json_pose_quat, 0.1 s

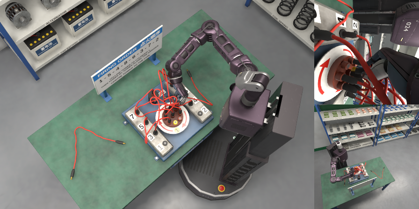R 344 -12 156, 14 73 -67, -98 18 0, 1, tips 9 30 104, 14 49 105, 6 38 53, -8 36 47, -18 36 43. Base. Camera 252 637 1744, 11 -36 -93, -95 -32 1
{"arm": {"position": [0.344, -0.012, 0.156], "rotation": [0.313, -0.584, 0.702, 0.259], "gripper": 0.001, "thumb": [0.009, 0.030, 0.104], "index": [0.014, 0.049, 0.105], "middle": [0.006, 0.038, 0.053], "ring": [-0.008, 0.036, 0.047], "little": [-0.018, 0.036, 0.043]}, "base": [0.000, 0.000, 0.000]}

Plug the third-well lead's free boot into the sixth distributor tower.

{"arm": {"position": [0.343, -0.011, 0.155], "rotation": [0.301, -0.579, 0.708, 0.270], "gripper": 0.000, "thumb": [0.015, 0.052, 0.095], "index": [0.017, 0.028, 0.095]}}
